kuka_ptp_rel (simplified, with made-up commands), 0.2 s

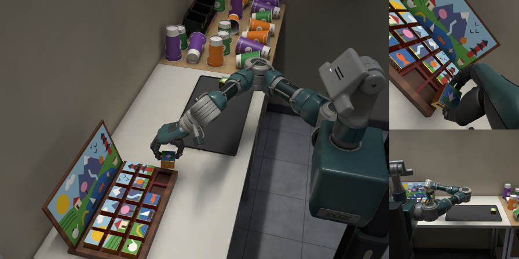R joints 87 42 -82 115 53 -77 58, 557 -54 113, 10 -5 -99, 96 26 8, 42, tips 15 18 124, 24 74 126, 6 74 126, -10 43 56, -22 42 51. Torso joints 634. Base. Camera 236 817 1032, 19 -73 -66, -97 -26 0

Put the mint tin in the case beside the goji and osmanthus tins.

PTP_REL {A1 0.78, A2 -9.69, A3 -1.55, A4 -4.69, A5 -3.16, A6 -7.39, A7 9.66}
GRIP(26.8)
SET_torso({t1 -3.2})
